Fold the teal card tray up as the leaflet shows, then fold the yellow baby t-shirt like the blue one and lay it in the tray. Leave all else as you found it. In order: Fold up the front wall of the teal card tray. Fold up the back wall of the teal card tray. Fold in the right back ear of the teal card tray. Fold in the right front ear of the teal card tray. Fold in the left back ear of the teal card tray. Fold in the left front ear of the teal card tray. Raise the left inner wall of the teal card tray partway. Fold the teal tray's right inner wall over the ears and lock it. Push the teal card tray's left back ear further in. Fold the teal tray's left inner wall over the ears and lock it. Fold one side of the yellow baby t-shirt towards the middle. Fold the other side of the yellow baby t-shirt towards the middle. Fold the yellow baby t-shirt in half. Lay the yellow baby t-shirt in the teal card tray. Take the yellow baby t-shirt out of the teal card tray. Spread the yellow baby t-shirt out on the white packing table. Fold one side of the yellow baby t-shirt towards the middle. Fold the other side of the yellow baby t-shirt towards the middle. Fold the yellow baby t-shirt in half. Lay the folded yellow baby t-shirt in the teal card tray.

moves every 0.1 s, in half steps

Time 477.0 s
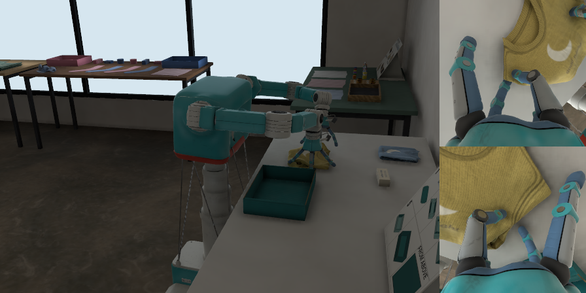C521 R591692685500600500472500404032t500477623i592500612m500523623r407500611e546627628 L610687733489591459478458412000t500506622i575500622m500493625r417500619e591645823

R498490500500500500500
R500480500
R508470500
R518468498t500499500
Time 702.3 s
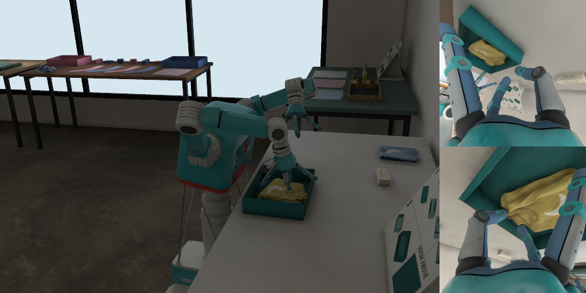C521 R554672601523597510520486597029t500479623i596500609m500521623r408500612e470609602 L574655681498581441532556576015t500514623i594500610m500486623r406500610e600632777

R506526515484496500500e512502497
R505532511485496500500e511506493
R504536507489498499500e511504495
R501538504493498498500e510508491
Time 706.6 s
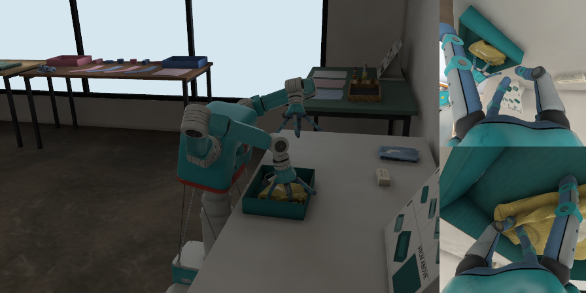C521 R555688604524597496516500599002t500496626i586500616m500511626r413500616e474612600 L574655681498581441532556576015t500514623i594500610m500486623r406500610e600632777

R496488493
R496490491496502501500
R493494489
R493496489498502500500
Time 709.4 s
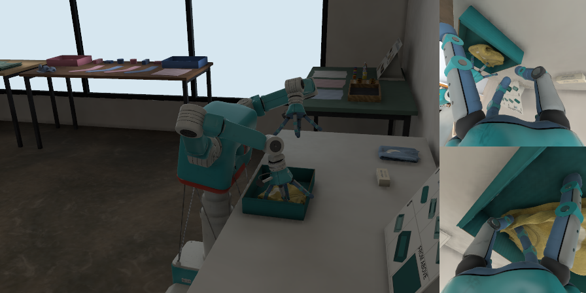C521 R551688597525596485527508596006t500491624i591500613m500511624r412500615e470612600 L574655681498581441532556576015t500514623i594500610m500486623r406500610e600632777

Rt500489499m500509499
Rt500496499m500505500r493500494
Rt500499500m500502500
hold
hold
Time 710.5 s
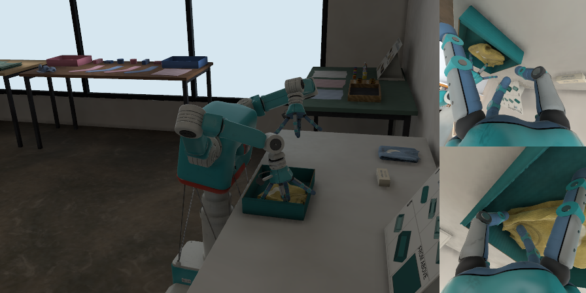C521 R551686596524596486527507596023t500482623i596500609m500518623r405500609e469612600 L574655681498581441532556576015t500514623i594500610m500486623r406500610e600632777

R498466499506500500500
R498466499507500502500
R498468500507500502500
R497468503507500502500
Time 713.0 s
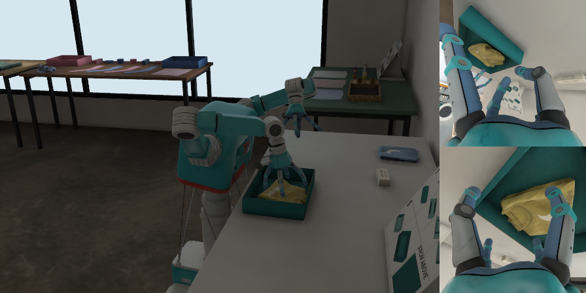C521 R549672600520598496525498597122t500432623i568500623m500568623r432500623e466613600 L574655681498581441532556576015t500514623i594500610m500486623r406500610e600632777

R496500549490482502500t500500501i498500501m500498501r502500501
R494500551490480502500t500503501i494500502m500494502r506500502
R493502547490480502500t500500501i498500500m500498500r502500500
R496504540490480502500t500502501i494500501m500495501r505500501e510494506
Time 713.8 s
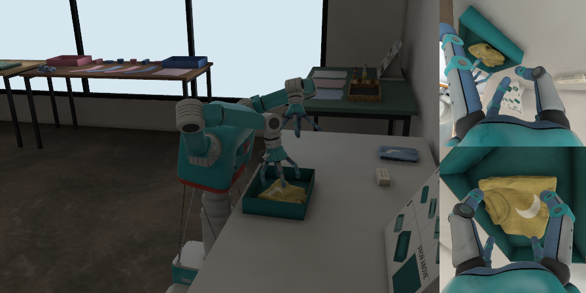C521 R548674616519597487497514599112t500435624i561500624m500561624r439500624e469608604 L574655681498581441532556576015t500514623i594500610m500486623r406500610e600632777

R498524507494488501500e513504495
R497536503498494500500t500499499i504500499e514518482
R498544500e515516486
R498540500500498500500e515506494
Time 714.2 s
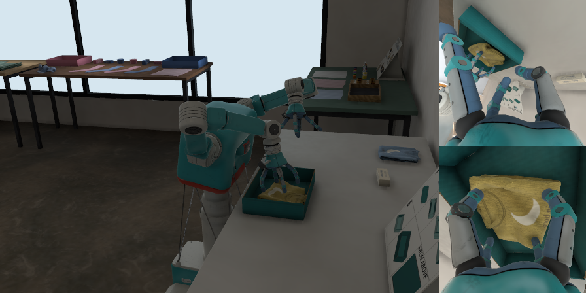C521 R548681617519597485491517598116t500435623i564500624m500564624r436500623e472610602 L574655681498581441532556576015t500514623i594500610m500486623r406500610e600632777

R499528502e510500500
R498514500e506500500
R498502500e502502500
hold
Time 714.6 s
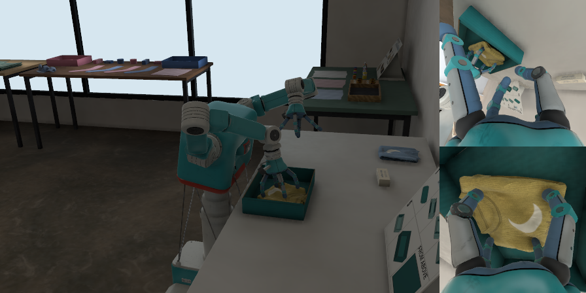C521 R548686617519597485490517598116t500435623i565500623m500565623r436500623e474610602 L574655681498581441532556576015t500514623i594500610m500486623r406500610e600632777

hold
R498500500
R498504500
R496508501
Rm500500499
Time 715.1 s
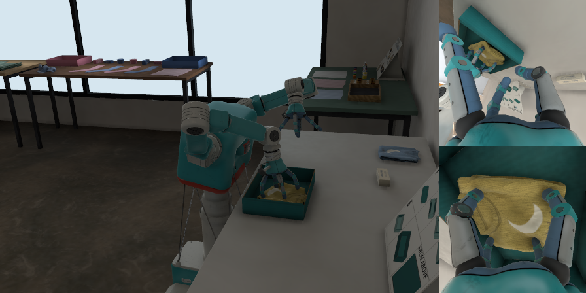C521 R547687617519597485490517598116t500435623i565500623m500565623r436500623e474610602 L574655681498581441532556576015t500514623i594500610m500486623r406500610e600632777

hold
R498498500
hold
hold
Rm500500501
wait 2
R498500500
R498500500500498500500i500500499
R497500503500494500500
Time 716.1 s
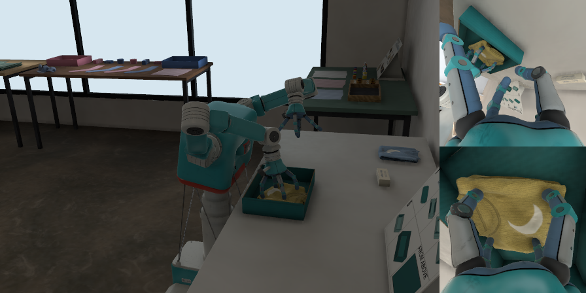C521 R547688617519597485490517598117t500435623i565500623m500565623r436500623e474610601 L574655681498581441532556576015t500514623i594500610m500486623r406500610e600632777

R497498503498492500500
R496498501498492499500
R496500501500492498500i501500500
R496500501500494500500
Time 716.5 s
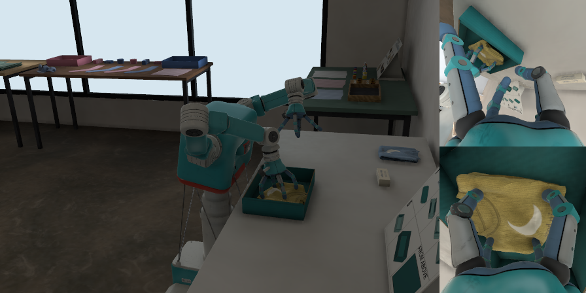C521 R547688618520597486485517597116t500435623i564500623m500565623r436500623e473611600 L574655681498581441532556576015t500514623i594500610m500486623r406500610e600632777

R496498501500494500500
R497498503500492500500
R494500501500492500500i500500501
R495500503498492500500
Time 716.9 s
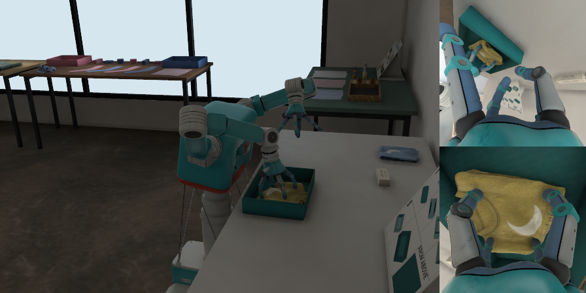C521 R546688618520597488480516597116t500435623i565500623m500565623r436500623e472612599 L574655681498581441532556576015t500514623i594500610m500486623r406500610e600632777

R497498503498492500500
R498498500500494500500
R498498500500496498500
hold
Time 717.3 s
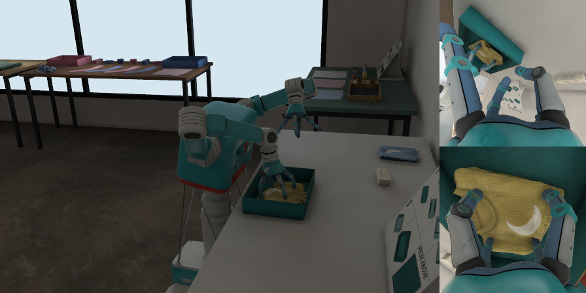C521 R546688618521597488475517595117t500435623i565500623m500565623r436500623e471613599 L574655681498581441532556576015t500514623i594500610m500486623r406500610e600632777

R498498500m500499500
R498500499500500500500
hold
R498498500
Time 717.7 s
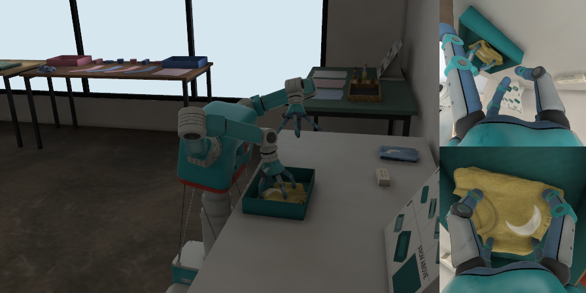C521 R546688618521597488475517595116t500435623i565500624m500564623r436500623e471613599 L574655681498581441532556576015t500514623i594500610m500486623r406500610e600632777

hold
R500498500i500500499
R502498500500502500500
R502498500500506500500m500501500
R504498499500508500500
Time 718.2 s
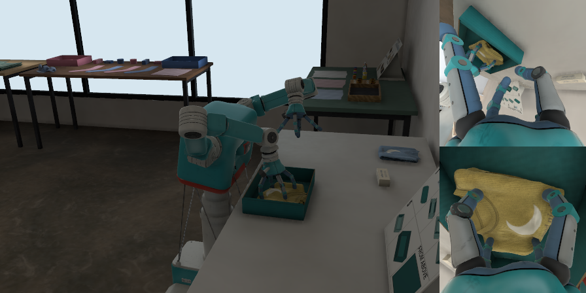C521 R546688618520597488478517596116t500435623i565500623m500565623r436500623e472613599 L574655681498581441532556576015t500514623i594500610m500486623r406500610e600632777

R503498497500510498500
R503498497500510498500
R504498499500508500500i500500501
R504496499500508500500m500499500
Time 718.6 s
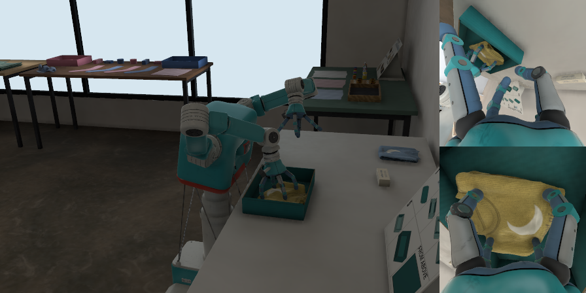C521 R547688618520597486484517597117t500435623i566500623m500565623r436500623e473611601 L574655681498581441532556576015t500514623i594500610m500486623r406500610e600632777

R504498499500508500500
R503498497500510500500
R505498497500510500500i498500500e510500500
R503500497501506504500e511508493
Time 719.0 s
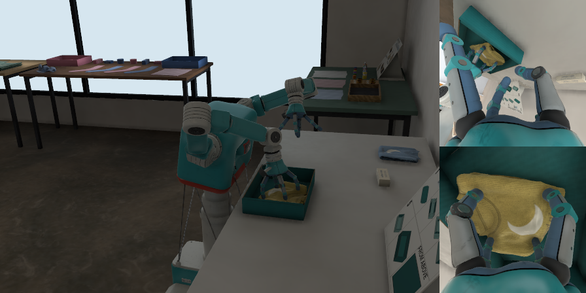C521 R548688617518597486490516598117t500435623i565500623m500565623r436500623e475610601 L574655681498581441532556576015t500514623i594500610m500486623r406500610e600632777

R501504498506502509500e515510492
R501504498509500512500
R501506498511500512500
R502506500509500512500
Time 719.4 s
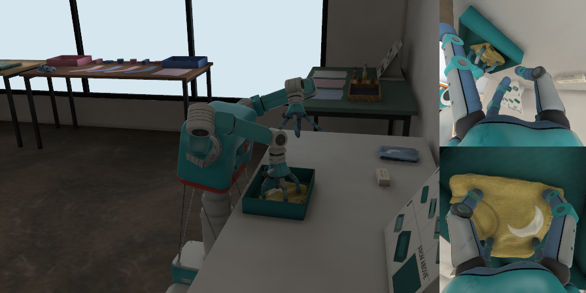C521 R549690617509599493489508599117t500435623i565500623m500565623r436500623e478611601 L574655681498581441532556576015t500514623i594500610m500486623r406500610e600632777

R500506500509500512500
R500506498509500512500
R500506498509500512500
R500504500506500507500m500499501
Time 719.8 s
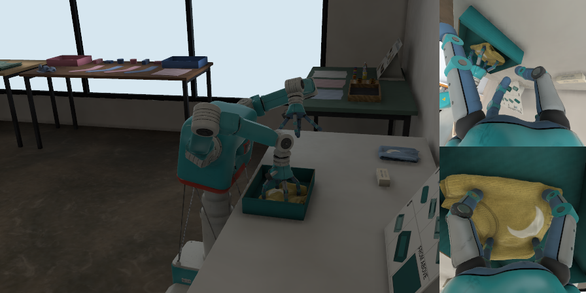C521 R549691617500600499489501599117t500435623i564500623m500565623r436500623e483611601 L574655681498581441532556576015t500514623i594500610m500486623r406500610e600632777

hold
Ri500500501
hold
Rt500501501 L500498500
Rr499500500
Rt500502501
Rt500502500
hold
Ri500500499
Rm500499500
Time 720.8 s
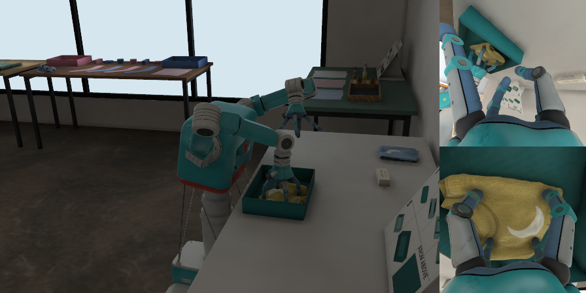C521 R549691617500600500489500599116t500435623i565500623m500565624r435500623e483611601 L574655681498581441532556576015t500514623i594500610m500486623r406500610e600632777

hold
R498502500
hold
Rm500500499
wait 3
R498502500m500500501
hold
Ri500500501m500499501
R498502500500500502500
R498502500500498502500i499500501
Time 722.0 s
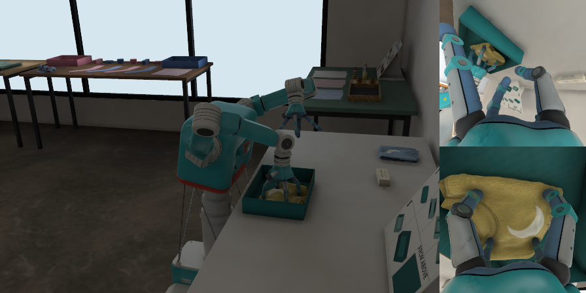C521 R549691617500600500489500599117t500435623i565500623m500565623r435500623e483611601 L574655681498581441532556576015t500514623i594500610m500486623r406500610e600632777

R496502501500496500500
R494502501500494500500
R494502501500492500500
R495500503500490500500t500502501
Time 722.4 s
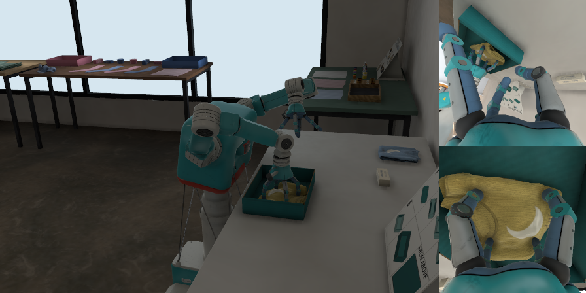C521 R548691617500600500485500599117t500435623i564500624m500565623r434500623e483612601 L574655681498581441532556576015t500514623i594500610m500486623r406500610e600632777

R495500503500490500500
R497502503500490502500i500500499
R497502503500490502500
R495502503500490500500r501500500
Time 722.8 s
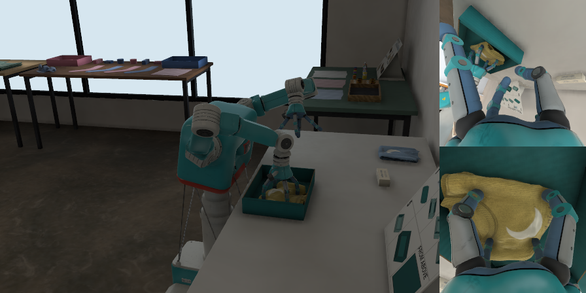C521 R548691617500600500477500597116t500435623i564500623m500565623r434500623e483612601 L574655681498581441532556576015t500514623i594500610m500486623r406500610e600632777

R495502503502488500500
R495502503502488500500i501500500
R494502501500490500500r502500500
R495500503500490502500
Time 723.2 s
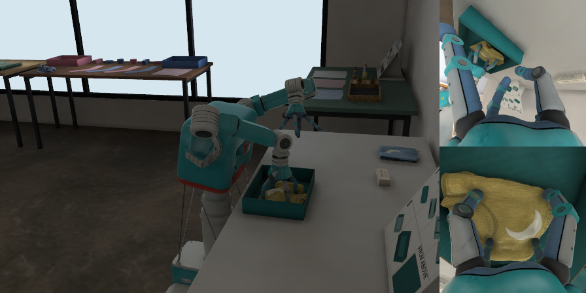C521 R547691618501600500471501596116t500435623i565500623m500565623r434500623e482613600 L574655681498581441532556576015t500514623i594500610m500486623r406500610e600632777

R495500503500490502500
R495502503500490500500t500502500r502500501
R495502503500490500500
R495502503502490501500
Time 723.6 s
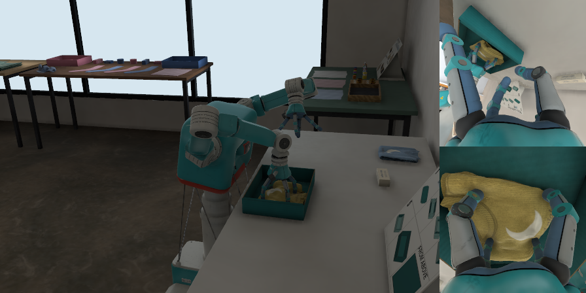C521 R547691618501600499464501593116t500435623i565500623m500565623r435500623e481613600 L574655681498581441532556576015t500514623i594500610m500486623r406500610e600632777

R495502503502488501500
R495502503500488502500t500501500
R495502503500490502500
R495502503500492502500
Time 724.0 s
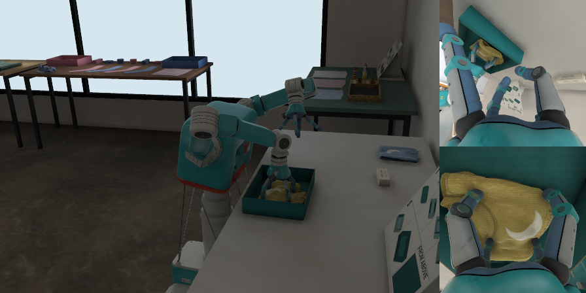C521 R546691618500600500458500591116t500435623i565500623m500565623r435500623e481613599 L574655681498581441532556576015t500514623i594500610m500486623r406500610e600632777

hold
Rm500501500
Rt500502501r503500501
hold
R496500501500498500500
Rm500499500
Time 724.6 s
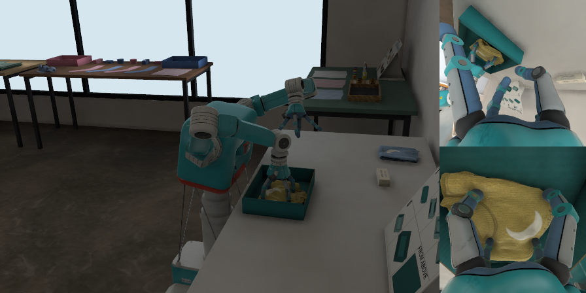C521 R546691619501600500456501590117t500435623i565500623m500565623r435500623e480613599 L574655681498581441532556576015t500514623i594500610m500486623r406500610e600632777

R496502501
hold
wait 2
R496492501
R496480501
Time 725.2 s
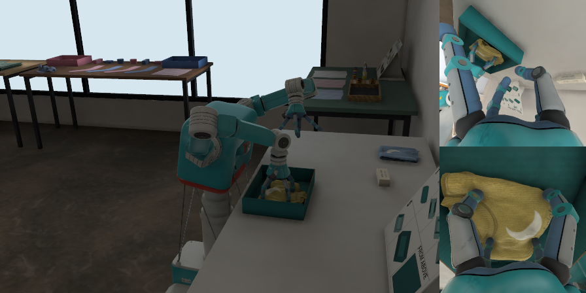C521 R546690619500600500456501590116t500436623i565500623m500565623r436500623e480613599 L574655681498581441532556576015t500514623i594500610m500486623r406500610e600632777

R498464500
R500454500t500500499r500500501
R500452500504502499500r499500499
R500454500508504498500t500499500r498500499
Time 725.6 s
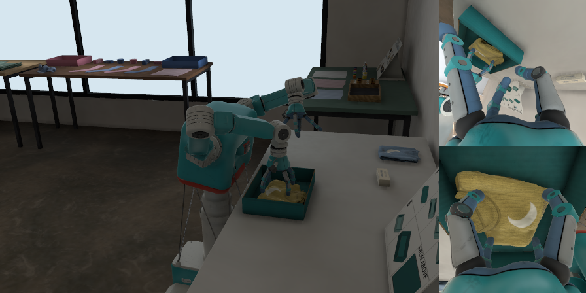C521 R546681619501600502457499590115t500436623i565500623m500565623r436500624e477613599 L574655681498581441532556576015t500514623i594500610m500486623r406500610e600632777

R502456500511506495500t500499500
R504458499513506495500
R506460500515508494500
R508460500515508494500
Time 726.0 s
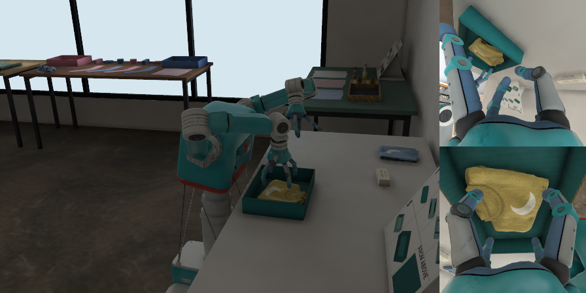C521 R547673619505599512461491592116t500435623i565500623m500565623r435500623e474614598 L574655681498581441532556576015t500514623i594500610m500486623r406500610e600632777

R510460500515508494500
R512462499513508495500
R510468500511506495500
R506476500507504496500
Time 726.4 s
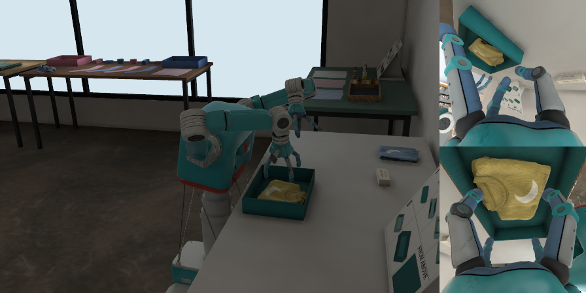C521 R550665619510597521465484592116t500435623i565500623m500565623r435500623e473615598 L574655681498581441532556576015t500514623i594500610m500486623r406500610e600632777

R502486501503502497500
hold
hold
hold
R498500509496498501500
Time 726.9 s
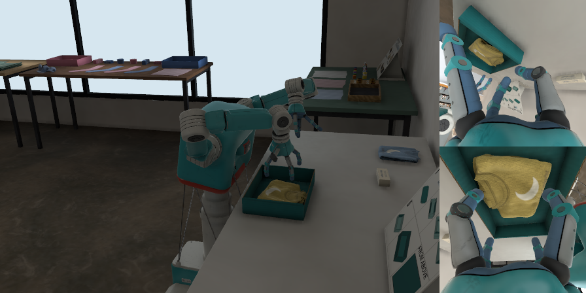C521 R550665619511597522465483592116t500435623i565500623m500565623r435500623e473615597 L574655681498581441532556576015t500514623i594500610m500486623r406500610e600632777

R499502521491498504500
R500504533485496506500
R500506541481494507500e527472526
R498508542479492507500e530472530
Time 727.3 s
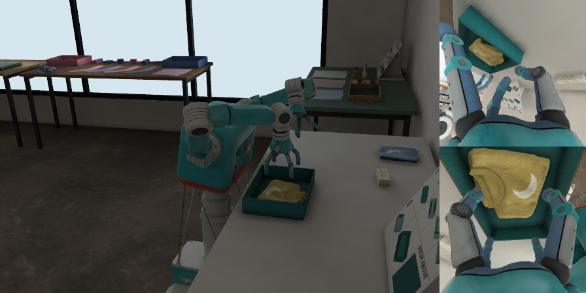C521 R550666625506599512463491593116t500435623i565500623m500565623r435500623e477610602 L574655681498581441532556576015t500514623i594500610m500486623r406500610e600632777

R500510539480492509500e534476529
R499512535480492509500e535482524
R500514531479494507500e536486520
R499514527479494507500e537490517
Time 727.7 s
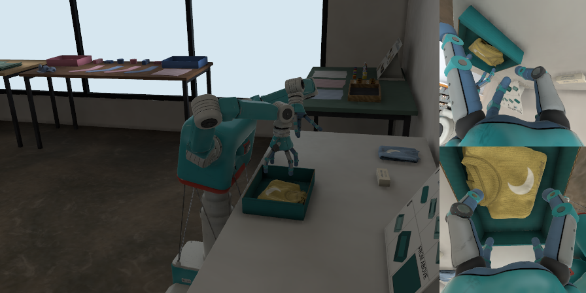C521 R550669631500600498459502591116t500435623i565500623m500565623r435500623e484606607 L574655681498581441532556576015t500514623i594500610m500486623r406500610e600632777

R500516523480492509500e539494517
R500520515480492509500e538500513
R498524509481494507500e541514498
R497534505483496504500e541528483
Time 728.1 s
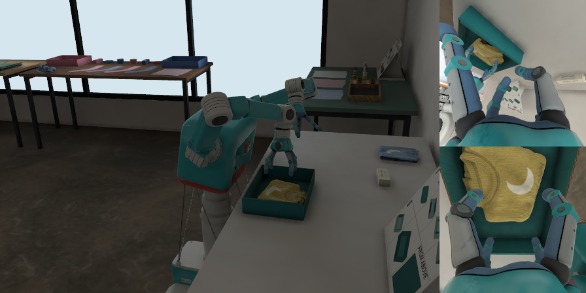C521 R550673635494598482454513588116t500435623i565500623m500565623r435500623e493606609 L574655681498581441532556576015t500514623i594500610m500486623r406500610e600632777

R499544502486498503500e544540479
R500548502488498503500e543550475
R500546502490498502500e544562470
R499538502492498502500e538562470
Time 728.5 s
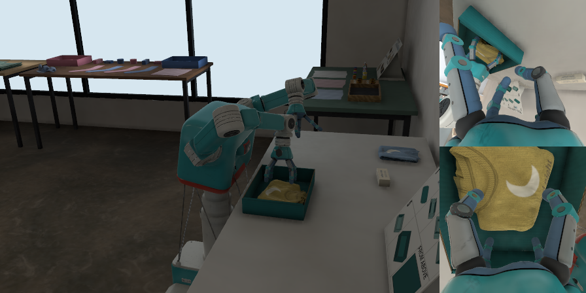C521 R550684635491595471451521585116t500435623i565500623m500565623r435500623e502616604 L574655681498581441532556576015t500514623i594500610m500486623r406500610e600632777

R498528500494498501500e527554477
Re513532486
R498502500
hold
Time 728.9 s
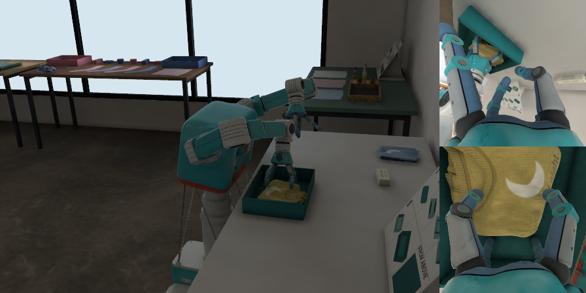C521 R550688635491595469451523584116t500435623i565500623m500565623r435500623e506624601 L574655681498581441532556576015t500514623i594500610m500486623r406500610e600632777

R498498500
hold
R498498499500502500500
R497496497500504500500e497492503
R497496495500506500500e495490503
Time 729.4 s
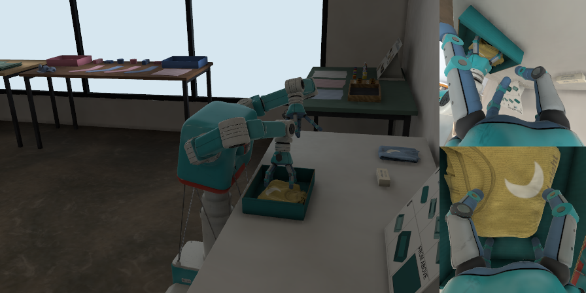C521 R550689635491595469451523584116t500435623i565500623m500565623r435500623e505623601 L574655681498581441532556576015t500514623i594500610m500486623r406500610e600632777

R496498493500506500500e492490502
R496498491500508500500
R496496491500508500500
R494498491500508500500
